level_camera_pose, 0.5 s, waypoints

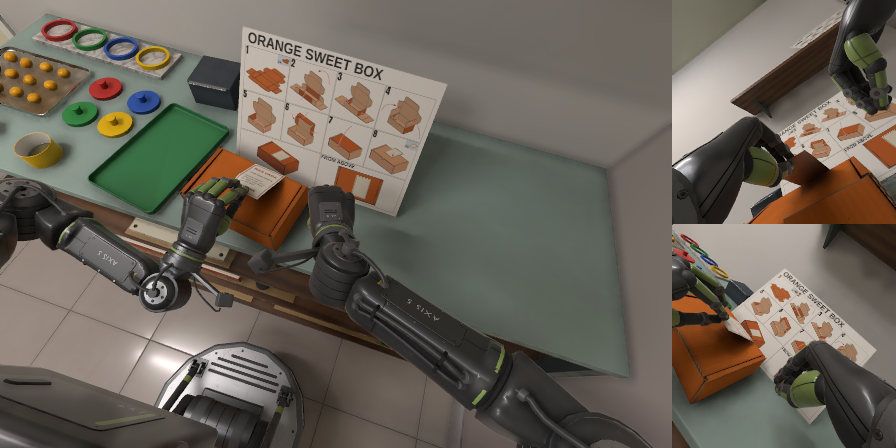R 2 525 292, -2 94 35, -6 -35 93, 0, tips 14 43 124, 22 52 126, 4 51 125, -12 51 122, -28 53 109. L -152 526 338, 40 34 85, -15 94 -31, 0, tips 15 -40 124, 21 -52 126, 4 -52 124, -12 -50 121, -27 -50 110. Base. Camera 1510, 6 89 46, 100 -6 0
R501631323498594535494465593000t500500500i500500500m500500500r500500500l500500500 L462631335540534585485594469000t500500500i500500500m500500500r500500500l500500500 B500500500

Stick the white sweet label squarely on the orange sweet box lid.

R500631323498594535494465593000t501503499i500498499m500499500r500501500 L460638331540535585485594469000t501496499i500504498m500501499
